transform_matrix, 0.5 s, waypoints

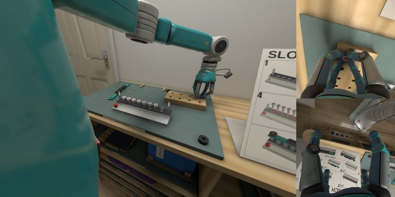R 383 -168 317, 0 0 -100, 0 100 0, 126, tips 0 -73 123, 72 0 123, 0 72 123, -72 0 123. L 589 284 56, 0 0 -100, -1 -100 0, 13, tips 0 13 123, 14 0 123, 0 -13 123, -13 0 123. Base. Head 55 28. Camera 128 75 271, 51 72 -47, 82 -57 0
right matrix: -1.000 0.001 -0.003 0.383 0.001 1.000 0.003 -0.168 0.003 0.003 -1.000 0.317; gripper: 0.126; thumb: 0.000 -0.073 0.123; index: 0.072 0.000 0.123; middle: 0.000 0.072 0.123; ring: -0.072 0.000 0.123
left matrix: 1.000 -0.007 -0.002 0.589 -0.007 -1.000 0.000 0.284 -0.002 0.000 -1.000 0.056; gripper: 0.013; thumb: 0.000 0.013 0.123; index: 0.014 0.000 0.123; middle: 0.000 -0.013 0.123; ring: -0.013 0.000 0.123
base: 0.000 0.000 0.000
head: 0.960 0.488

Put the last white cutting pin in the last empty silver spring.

right matrix: -1.000 0.001 -0.004 0.384 0.001 1.000 0.003 -0.168 0.004 0.003 -1.000 0.317
left matrix: 1.000 -0.007 -0.002 0.588 -0.007 -1.000 -0.002 0.283 -0.002 0.002 -1.000 0.075; gripper: 0.000; thumb: 0.000 0.006 0.120; index: 0.005 0.000 0.118; middle: 0.000 -0.002 0.118; ring: -0.004 0.000 0.118
head: 0.958 0.488
